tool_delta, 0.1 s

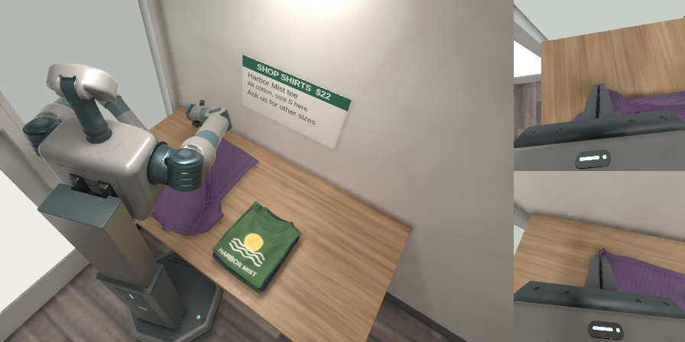R -273 1264 1349, 7 86 50, 88 19 -44, 4. L -559 1209 1016, -41 87 28, 57 0 82, 4. Base. Camera 1319, 3 78 63, 100 -4 0

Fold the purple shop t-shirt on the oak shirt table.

R504504495501500500496 L493498484500499500496 B500500500
